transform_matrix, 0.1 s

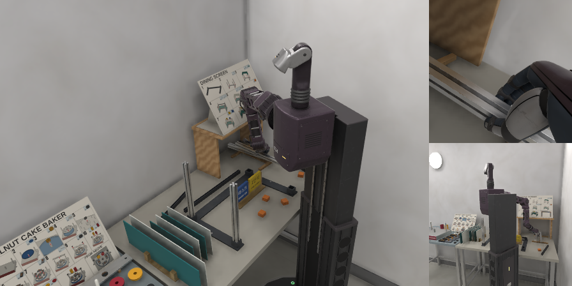R -62 -589 78, 9 -38 -92, -83 -53 14, 16, tips 13 26 104, 16 55 105, 3 54 104, -10 53 102, -23 52 91. Base. Camera 672 1006 1157, -25 -83 -50, -94 33 -7
matrix: 0.544 -0.834 0.093 -0.062 -0.753 -0.534 -0.385 -0.589 0.370 0.140 -0.918 0.078; gripper: 0.016; thumb: 0.013 0.026 0.104; index: 0.016 0.055 0.105; middle: 0.003 0.054 0.104; ring: -0.010 0.053 0.102; little: -0.023 0.052 0.091
base: 0.000 0.000 0.000

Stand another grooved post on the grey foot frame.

matrix: 0.527 -0.844 0.098 -0.059 -0.764 -0.521 -0.381 -0.584 0.373 0.126 -0.919 0.078; gripper: 0.001; thumb: 0.014 0.053 0.092; index: 0.017 0.039 0.099; middle: 0.003 0.047 0.102; ring: -0.010 0.050 0.101
